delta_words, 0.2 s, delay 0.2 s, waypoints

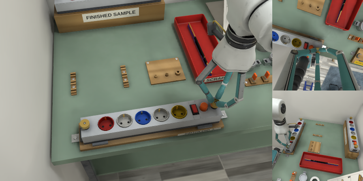R 193 557 382, 0 100 0, 100 0 -6, 10, tips 0 -11 200, 10 6 200, -10 5 200. Camera 645, -2 80 59, 100 2 0

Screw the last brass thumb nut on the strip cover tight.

R right 1 down 7 away 1 cw 7 open 1t500500500i500500500m500500500
